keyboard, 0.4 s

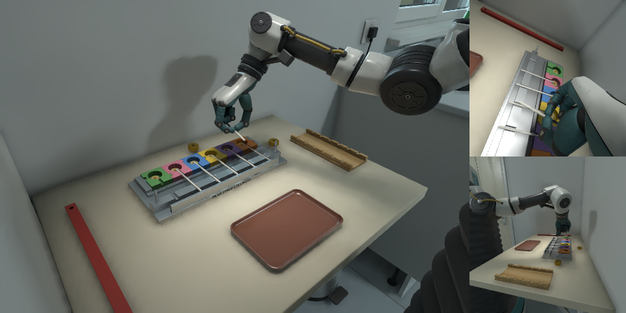R 5 331 634, 7 99 -15, -89 -1 -46, 0, tips 18 38 106, 19 52 108, 6 44 65, -10 42 57, -21 41 52. Base. Camera 425, 1 53 85, 100 -2 0

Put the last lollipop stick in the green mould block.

> a1 f1 B 31 36 10.5
